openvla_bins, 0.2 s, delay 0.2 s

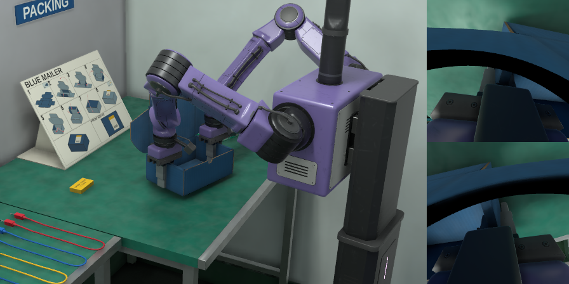R 0 57 2098, -4 92 40, 67 -27 69, 13. L -144 117 1950, -4 92 40, 67 -27 69, 13. Base. Camera 929, 4 -91 -40

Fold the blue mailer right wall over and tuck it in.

128 128 128 128 128 128 27 128 128 128 128 128 128 27 140 128 126
